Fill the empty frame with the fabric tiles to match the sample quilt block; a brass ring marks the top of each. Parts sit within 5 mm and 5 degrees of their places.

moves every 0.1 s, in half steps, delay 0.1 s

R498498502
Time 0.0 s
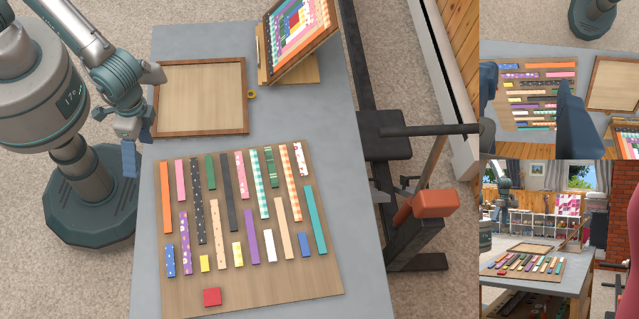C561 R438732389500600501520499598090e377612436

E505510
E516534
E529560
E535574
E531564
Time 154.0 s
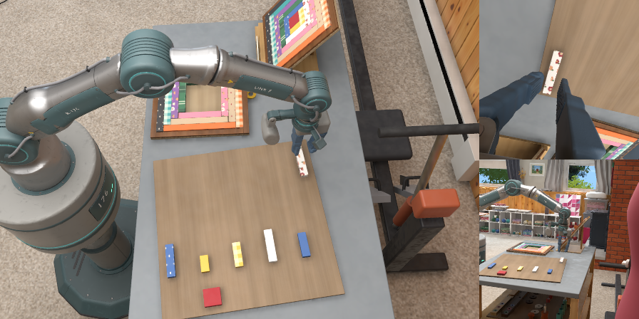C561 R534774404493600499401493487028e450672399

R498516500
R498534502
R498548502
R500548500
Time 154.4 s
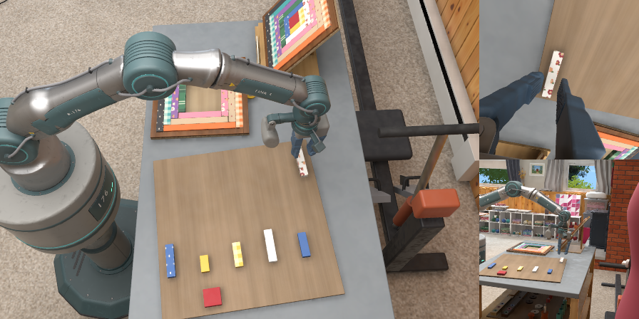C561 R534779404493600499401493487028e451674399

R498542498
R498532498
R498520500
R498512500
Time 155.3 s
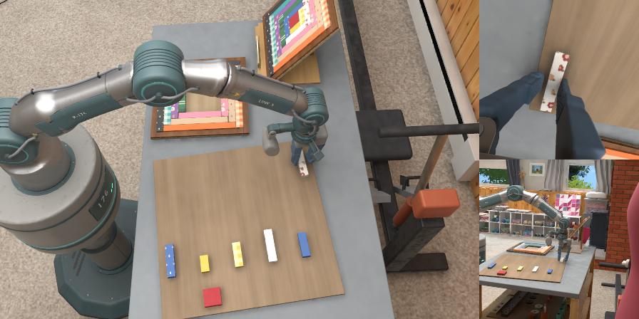C561 R534790405493600499401493487028e454681400

hold
R498498500500500500500
hold
R496496499
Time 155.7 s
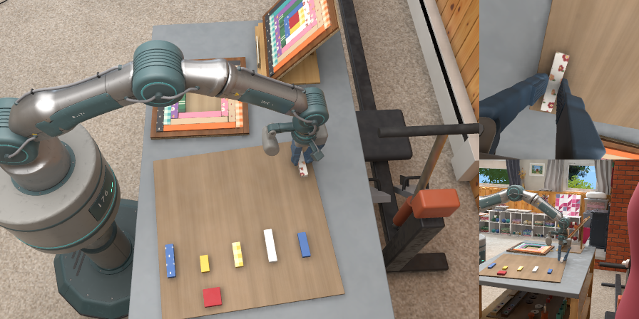C561 R534790405493600499401493488020e454680400

R496478499500500500493
R492458503
R469448522500502500504
R442454545
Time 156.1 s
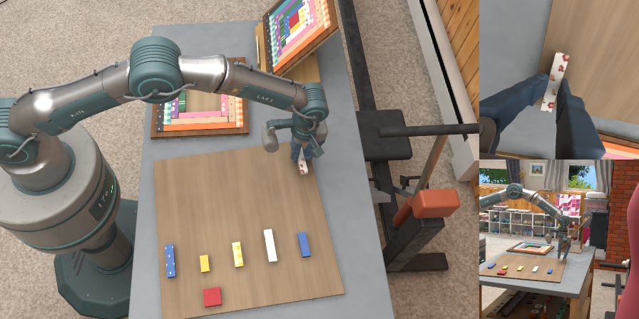C561 R533784405493600499401493488020e453678400

R424470563500502500500
R417484569500504500500
R415494571502504500500
R414496571502504502500
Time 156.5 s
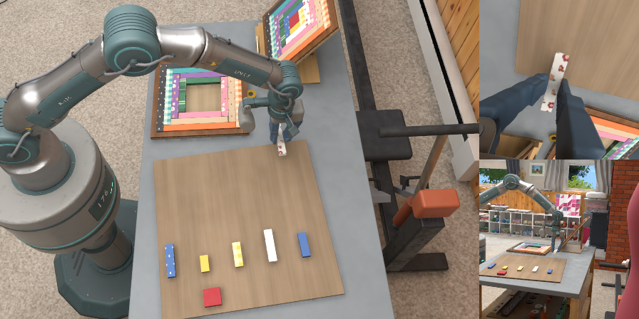C561 R518779419494600499401494491020e444663406

R413498572502504502500
R413496572502504500500
R414496571502504500500
R415496570500504502500
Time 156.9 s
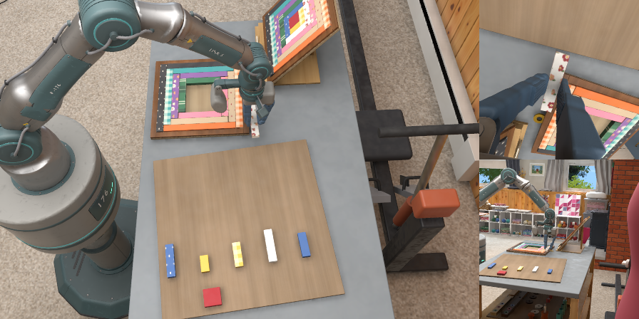C561 R499779435494600499400494494020e435653414

R415498571500504502500
R414498571502504500500
R414498570502504500500
R419496567502504500500
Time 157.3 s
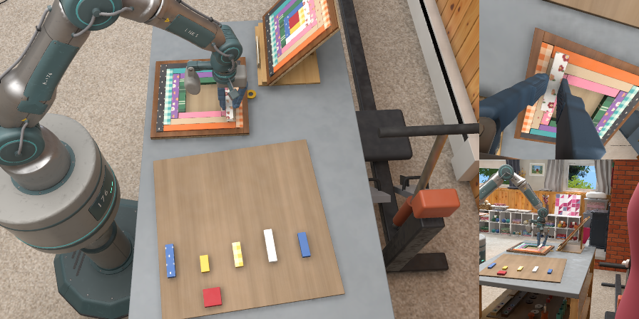C561 R481779450495600499400495497020e425647422

R432500558
R443504547502502502500
R463512529
R482514514
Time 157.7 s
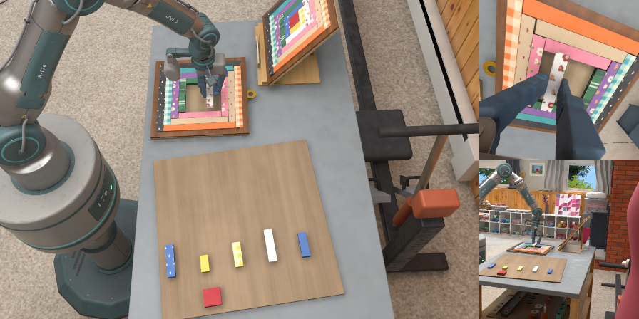C561 R468780462494600500400494499020e418644429

R492510502
hold
R498498498
hold
